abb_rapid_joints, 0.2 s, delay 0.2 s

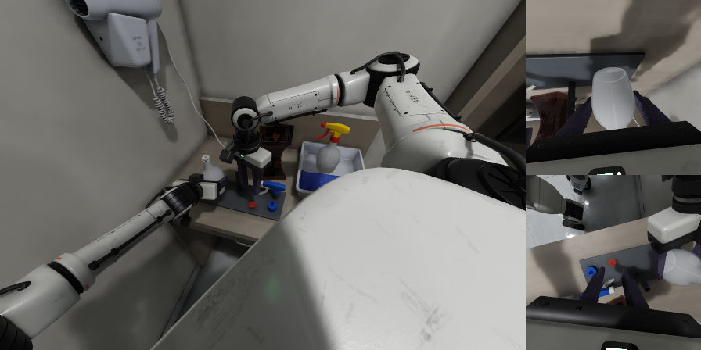R joints 100 65 -111 114 -91 78 -47, 408 -309 116, 0 0 -100, 100 9 0, 41. L joints 70 -11 -104 55 37 -22 51, 576 -267 68, 51 -66 -56, 79 61 0, 90. Torso joints 354. Base. Head -47 46. Camera 124 -59 564, 47 -51 -72, -74 -68 0
T_ROB_R: MoveAbsJ [100.3,64.8,-110.9,113.9,-90.8,77.8,-46.7], vmax, fine, tool0;
T_ROB_R: g_MoveTo 40.7;
T_ROB_L: MoveAbsJ [70.3,-11.2,-103.8,54.7,36.6,-21.8,50.7], vmax, fine, tool0;
T_ROB_L: g_MoveTo 89.5;
Set_torso [354.1];
Set_base [0.0,0.0,0.0];
Set_head [-47.5,46.1];

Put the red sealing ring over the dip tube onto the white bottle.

T_ROB_R: MoveAbsJ [94.1,63.8,-113.0,112.2,-95.8,71.5,-45.2], vmax, fine, tool0;
T_ROB_L: MoveAbsJ [70.2,-11.6,-104.4,54.0,36.6,-21.4,51.1], vmax, fine, tool0;
T_ROB_L: g_MoveTo 79.7;
Set_torso [356.3];
Set_base [-0.2,0.0,0.0];
Set_head [-47.4,46.0];
